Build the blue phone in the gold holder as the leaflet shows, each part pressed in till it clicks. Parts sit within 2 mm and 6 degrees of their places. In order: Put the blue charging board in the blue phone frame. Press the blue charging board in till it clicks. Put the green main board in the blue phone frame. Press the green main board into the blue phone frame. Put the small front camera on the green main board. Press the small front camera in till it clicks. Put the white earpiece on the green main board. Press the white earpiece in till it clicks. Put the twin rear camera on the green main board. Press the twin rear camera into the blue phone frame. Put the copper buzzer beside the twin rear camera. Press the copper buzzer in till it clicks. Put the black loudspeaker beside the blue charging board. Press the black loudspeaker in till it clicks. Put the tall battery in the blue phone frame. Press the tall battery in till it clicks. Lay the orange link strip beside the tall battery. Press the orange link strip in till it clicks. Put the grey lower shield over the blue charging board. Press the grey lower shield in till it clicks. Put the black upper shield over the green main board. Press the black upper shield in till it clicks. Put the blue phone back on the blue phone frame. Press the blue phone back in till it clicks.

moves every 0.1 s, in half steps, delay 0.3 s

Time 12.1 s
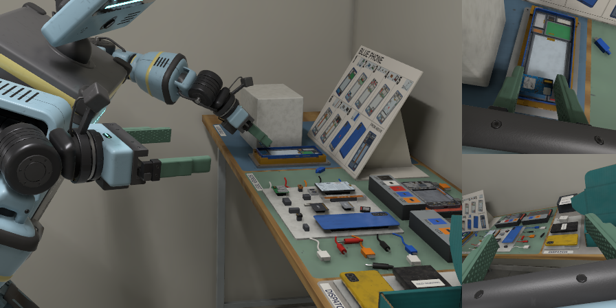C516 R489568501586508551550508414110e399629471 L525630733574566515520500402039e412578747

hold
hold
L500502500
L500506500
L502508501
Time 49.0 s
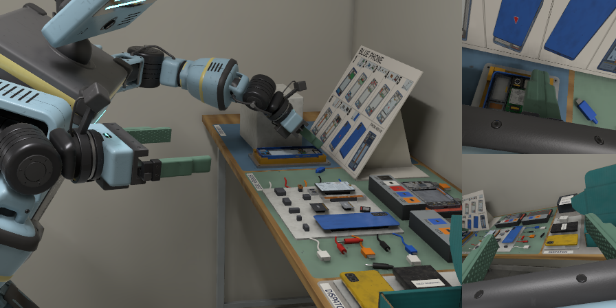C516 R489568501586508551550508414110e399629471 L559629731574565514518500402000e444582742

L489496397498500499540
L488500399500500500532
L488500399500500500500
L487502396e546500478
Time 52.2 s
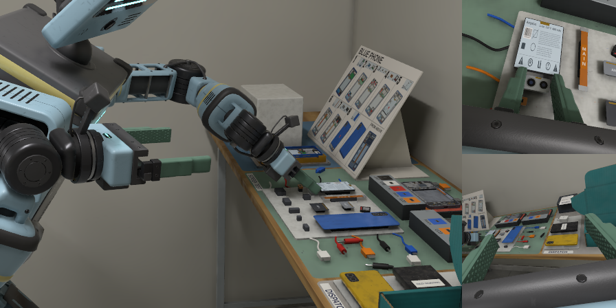C516 R489568501586508551550508414110e399629471 L550638667575565514519500402031e471589725

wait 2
L501482498499518502500e482482517
L501464496501538503500e465470532
L497462491501552503500e452472540
L491474485499562504500e454474534
L491482477499568504500
L487490472501568503500e475472517
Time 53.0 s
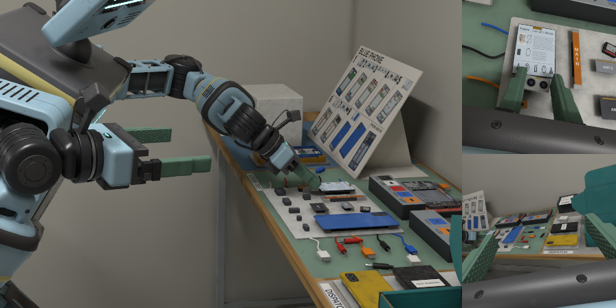C516 R489568501586507551550508414110e399629471 L550634666575566504505500400031e467585728

L489494473502560501500
L489498476502552501500
L489506476501546503500
L490518479500538500500
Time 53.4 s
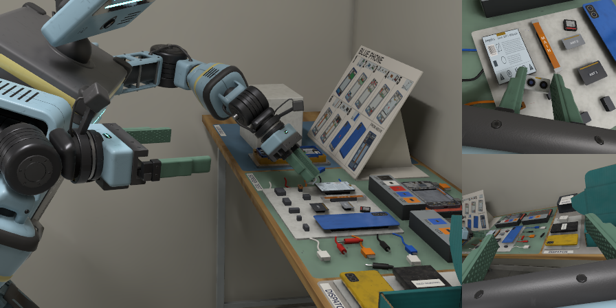C516 R489568501586508551550508414110e399629471 L548630661566568469457500410031e459579734

L492524483500528500500
L496514492500514500500
hold
hold
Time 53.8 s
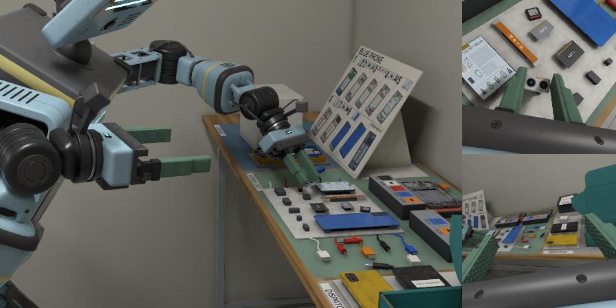C516 R489568501586508551550508414110e399629471 L546631656551569448429500429031e460578734

hold
L499508497502502501500
L499514494
L499514497
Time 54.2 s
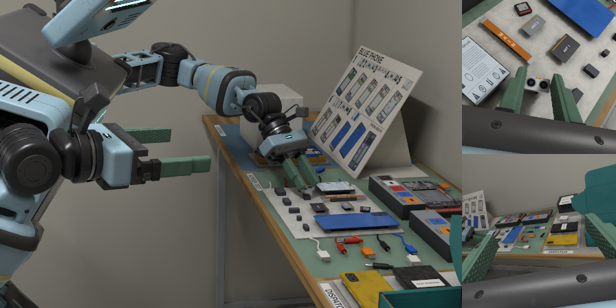C516 R489568501586508551550508414110e399629471 L545633655548568445425500434031e460579734

L498510499
L498506499
L501504498502500501510
L500504500502500501509
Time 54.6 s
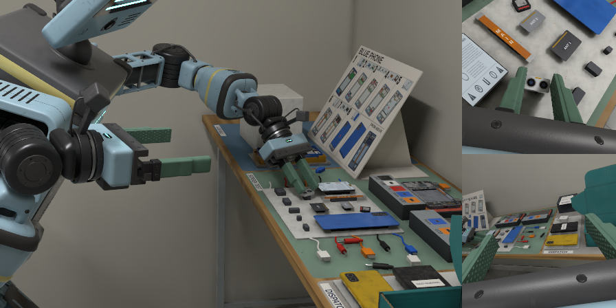C516 R489568501586508551550508414110e399629471 L545635655547569445424500435031e461580733

hold
L500500500
hold
hold
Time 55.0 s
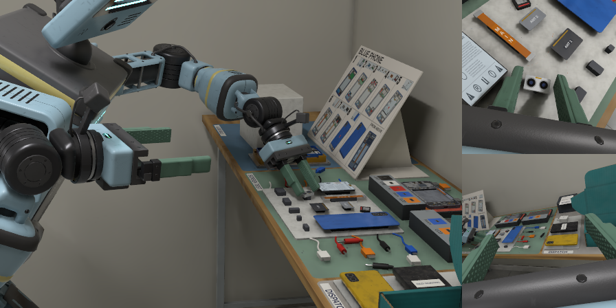C516 R489568501586508551550508414110e399629471 L545636655547569446424500435040e461580733

L500492500
L500486500500498500500
L500486500500484500500
L502490501500468500500e496500502
L502492501498458499500e497520501
L501494503498452499500e502534497
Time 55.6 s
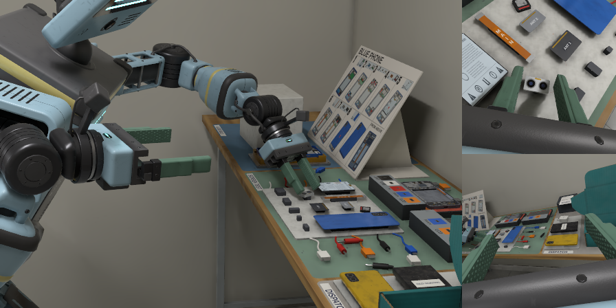C516 R489568501586508551550508414110e399629471 L545634655548569446425500434040e461580733

L502496504498446499500
L504494505499442497500
L504492505498438496491
L502492504498436496500
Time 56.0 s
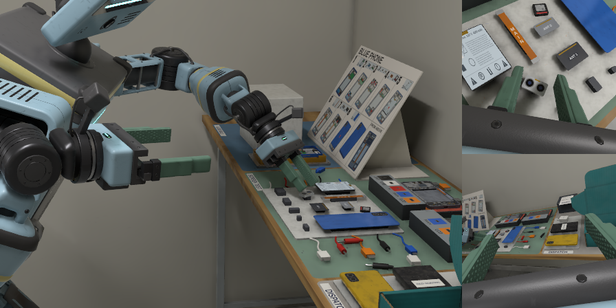C516 R489568501586508551550508414110e399629471 L545633655561569462447500415040e461583733

L501494503499436497500
L501494503501438498500
L499496504501438498500
L499496504501438498500
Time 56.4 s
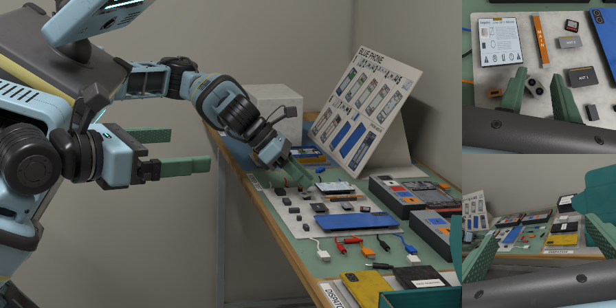C516 R489568501586508551550508414110e399629471 L546631656574567492490499400031e468588728

L498496503501438498500e556496429
L498500503501444498500e550474435
L499504504501454498500e539470444
L498506503503472499500
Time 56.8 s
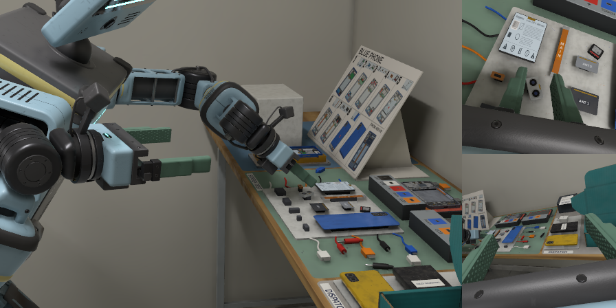C516 R489568501586508550550508414110e399629471 L546630657570566527536499407031e480592714

L499502502502490501500
hold
hold
L500510500e500496500
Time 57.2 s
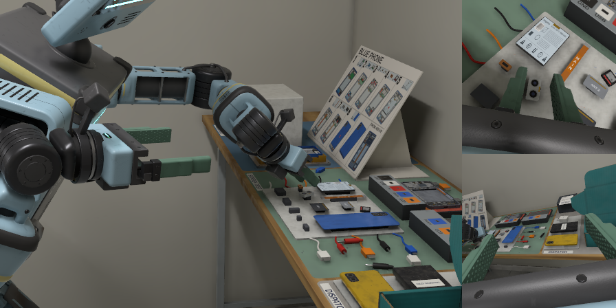C516 R489568501586508550550508414110e399629471 L545630657558565549565499424031e488587703

L500518500500502500500e499492504
L500520500e499492504
L500518500500502500500e501496498
L500514500e501492498
